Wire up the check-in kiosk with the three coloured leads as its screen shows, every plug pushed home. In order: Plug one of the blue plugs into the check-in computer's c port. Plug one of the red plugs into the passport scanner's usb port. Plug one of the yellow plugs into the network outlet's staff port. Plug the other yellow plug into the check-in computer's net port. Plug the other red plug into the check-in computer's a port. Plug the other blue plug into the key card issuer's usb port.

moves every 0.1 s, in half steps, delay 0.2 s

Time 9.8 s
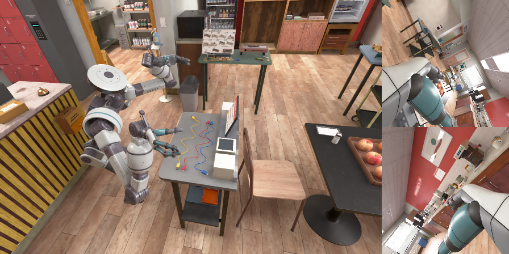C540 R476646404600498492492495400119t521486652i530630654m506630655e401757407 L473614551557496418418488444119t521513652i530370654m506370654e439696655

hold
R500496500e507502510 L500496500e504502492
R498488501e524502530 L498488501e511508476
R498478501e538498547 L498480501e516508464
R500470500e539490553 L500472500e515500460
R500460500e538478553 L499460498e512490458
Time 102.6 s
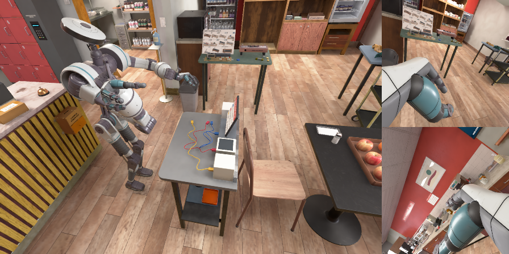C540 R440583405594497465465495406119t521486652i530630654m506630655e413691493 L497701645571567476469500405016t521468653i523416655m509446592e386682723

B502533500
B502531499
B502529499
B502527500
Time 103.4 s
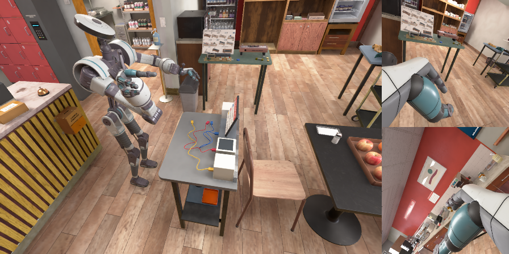C540 R447583429594498465465495406119t521486652i530630654m506630655e420691518 L505701669571567476468500405016t521468653i523416655m509446592e394682748

B501516500
B501514499
B501511499
B501508500
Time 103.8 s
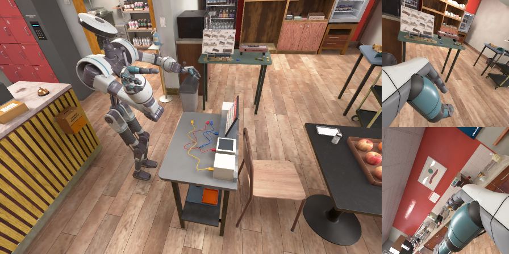C540 R449583436594497465465495406119t521486652i530630654m506630655e423691526 L507701676571567476468500405016t521468653i523416655m509446592e396682755

B500505500
B500503500
hold
hold
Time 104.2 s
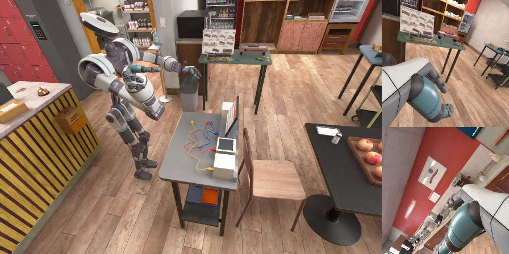C540 R450583439594498465465495407119t521486652i530630654m506630655e424691529 L508701679571567476468500405016t521468653i523416655m509446592e398682759

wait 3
E499500
E484503
E456508
E421514
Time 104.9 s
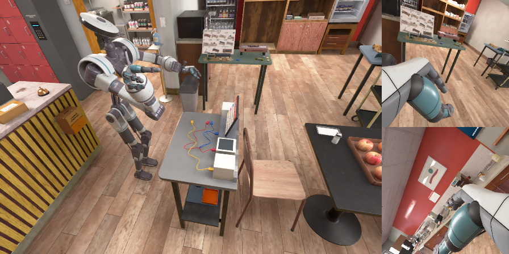C540 R450583439594498465465495406119t521486652i530630654m506630655e424691529 L508701679571567476468500405016t521468653i523416655m509446592e398682759

E392519
E377522
E381522
E402518
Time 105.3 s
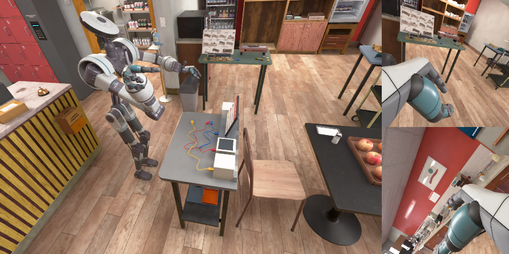C540 R450583439594498465465495406119t521486652i530630654m506630655e424691529 L508701679571567476468500405016t521468653i523416655m509446592e398682759

E437512
hold
hold
hold
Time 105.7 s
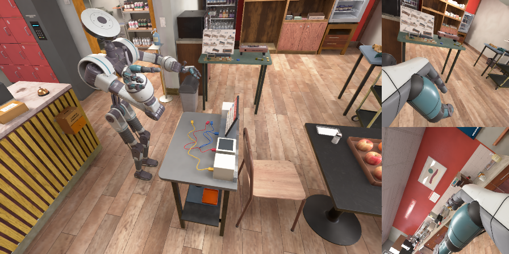C540 R450583439594498465465495407119t521486652i530630654m506630655e424691529 L508701679571567476468500405016t521468653i523416655m509446592e398682759

hold
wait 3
Ri499500500m500494500
Ri496500500m500465495
Ri494500499m501435470
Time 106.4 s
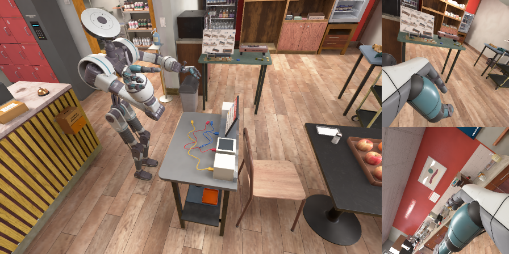C540 R450583439594498465465495406119t521486652i530630654m506630655e424691529 L508701679571567476468500405016t521468653i523416655m509446592e398682759

Ri493500499m502436449
Rm503461447
Rm502487467
hold
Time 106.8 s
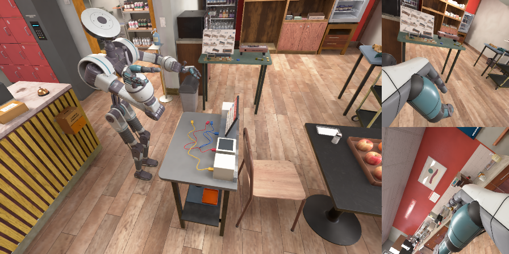C540 R450583439594498465465495406092t521486652i524629653m507567627e424691529 L508701679571567476468500405016t521468653i523416655m509446592e398682759

Rm500499496
Rm500500498
hold
hold
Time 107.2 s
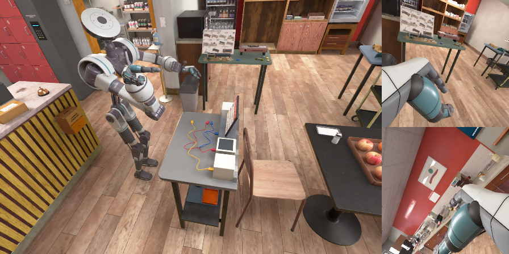C540 R450583439594498465465495406086t521486652i522630653m508554593e424691529 L508701679571567476468500405016t521468653i523416655m509446592e398682759

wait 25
R521516503498496501500t500501500i500495501e472530476
R546534507498490504500t500504501i500489502e440560451
R566556511497484507500t500507502i500486502e413578433
R574562517496480505500t500509501i500487501e399578423
R579570524496476508500t500511500i500489500e404570440
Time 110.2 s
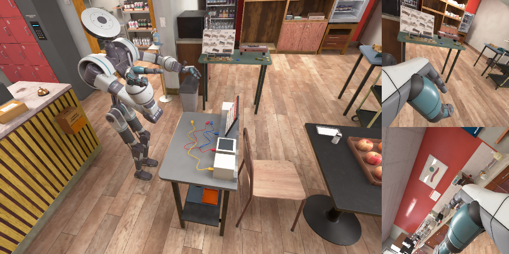C540 R454587440595499468468494406081t522488652i522624654m508555593e418697525 L508701679570567476468500405016t521468653i523416655m509446592e398682759

R579570534496474508500t500511500i500489500e431554477
R576566540495474506500t500510500i500489500e447544497
R575574546494472509500t500510500i500489500e444544492
R569574545494472509500t500511500i500489500e446538491
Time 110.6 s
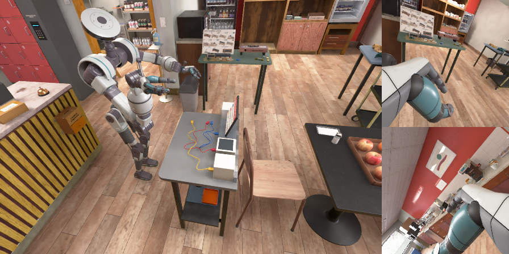C540 R470601445598503482483490402061t522500653i522608655m508555593e400711514 L508700679571567476468500405016t521468653i523416655m509446592e398682759

R561572548494472509500t500510500i500489500e453534498
R552574554494472509500t500510500i501489500e443534488
R545576563494470509500t500510500i501490500e436532481
R536574570494470509500t499510500i500495500e438530487
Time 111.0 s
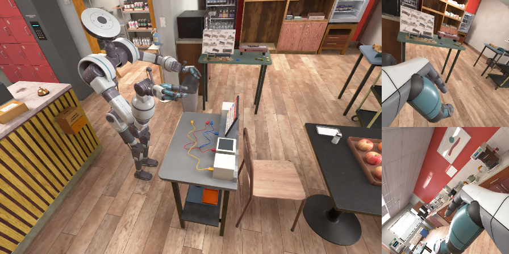C540 R485617456600509501502486401042t522513653i522595655m509555593e390719514 L508701679571567476468500405016t521468653i523416655m509446592e398682759

R529574575494470509500t500510500i500496500e443528495
R523574576495470511500t500510500e445526494
R520572576495468511500t501504499i501493499m500500499
R514572578494468509500t500500499i500499500m500500501
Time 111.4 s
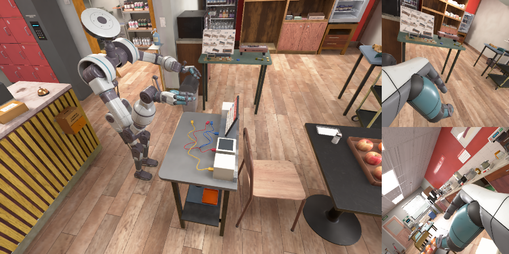C540 R493633471596516521523483404026t521524654i523586655m509555593e377726512 L508701679571567476468500405016t521468653i523416655m509446592e398682759

R511574580492468510500t500501500m500500501
R505572579492470510500t500503500i500498500m500500501
R501570579494468509500t501512498i502489497m500500496
R495572581495468511500t500501500i500501500m500500499
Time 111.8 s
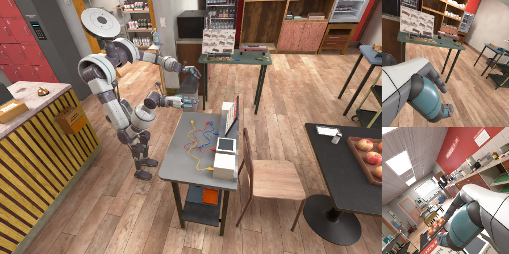C540 R496649488588524540545481413020t522528653i523583655m509554593e366730510 L508701679571567476468500405016t521468653i523416655m509446592e398682759

R492572581493468512500t499500501
R494576577492468510500t499496501m500500502
R498580572492466510500
R498582569493466512500
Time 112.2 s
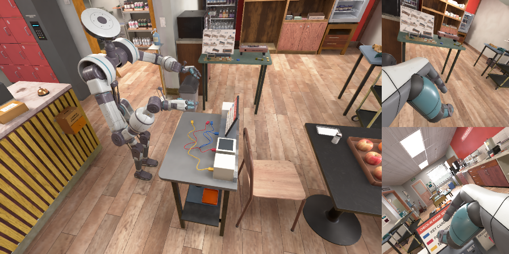C540 R495665506576533557564482425014t522533653i523581654m509554592e355733507 L508701679571567476468500405016t521468653i523416655m509446592e398682759

R497584567493466512500
R493586565495466511500
R491588562493466512500
R487590559493466512500
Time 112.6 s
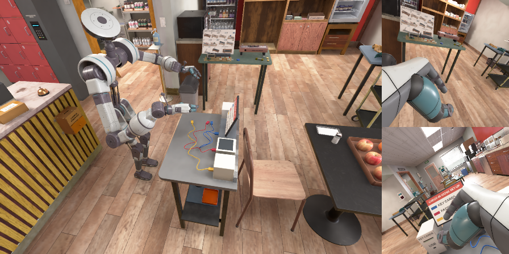C540 R494683521558541571581485443017t521532653i523584655m509554593e347732502 L508701679571567476468500405016t521468653i523416655m509446592e398682759

R486590558492466510500
R485594553492468510500
R484594552494468509500
R484596547495468511500
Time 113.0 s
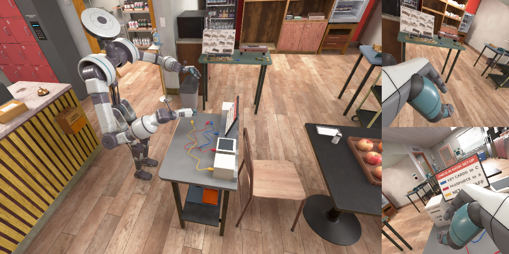C540 R490702535536548580593490465017t521532653i523584655m509554593e343729497 L508701679571567476468500405016t521468653i523416655m509446592e398682759

R483594543495470511500
R486588536494474509500
R491578530495480506500
R496562522496484505500
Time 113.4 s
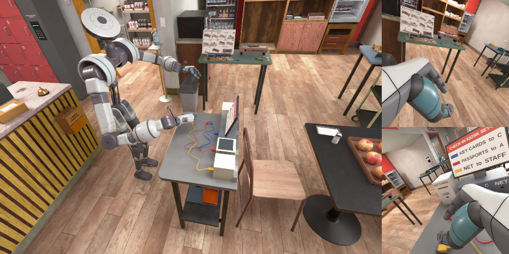C540 R485723545513553584599496487017t521532653i523584655m509554593e343729496 L508701679571567476468500405016t521468653i523416655m509446592e398682759

R497548514496488505500
R497526507
R499510503
hold
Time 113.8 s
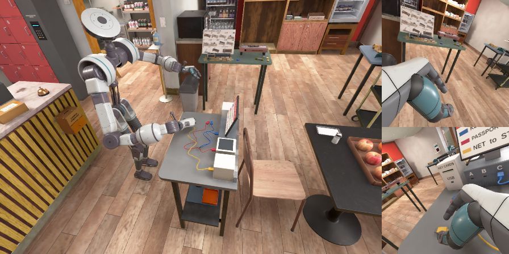C540 R483737550501556583600500499017t521532653i523584655m509554593e346729497 L508701679571567476468500405016t521468653i523416655m509446592e398682759

hold
R508506512
R517514525
R522522533500498500500
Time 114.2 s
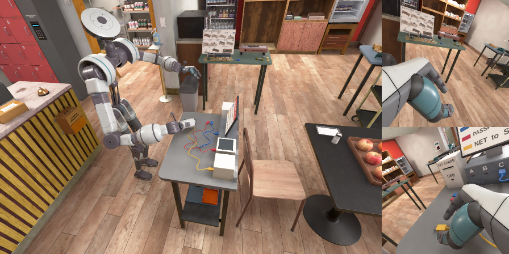C540 R483738551500556583600500500017t521532653i523584655m509554593e346729497 L508701679571567476468500405016t521468653i523416655m509446592e398682759

R521526531500496500500
R516530523
R508534512
R502528503
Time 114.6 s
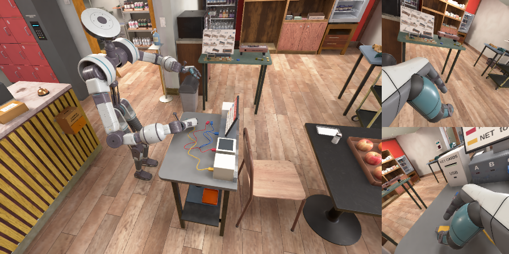C540 R487742556499556583600500501017t521532653i523584655m509554593e350730501 L508701679571567476468500405016t521468653i523416655m509446592e398682759

R500522500
hold
R499508503
R499506503t497500500
